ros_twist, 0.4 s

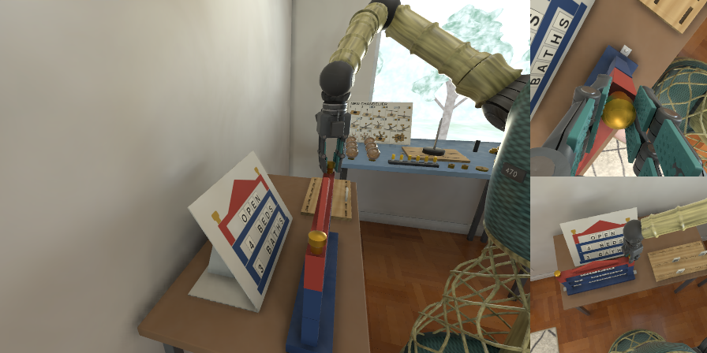R 579 -126 260, 0 0 -100, -99 -14 0, 27. Camera 671 581 515, 13 -91 -39, -99 -13 -2

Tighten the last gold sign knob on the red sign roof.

twist: {linear: {x: 0.000, y: 0.000, z: 0.000}, angular: {x: -0.02, y: -0.03, z: -2.07}}
gripper: {position: 0.019}
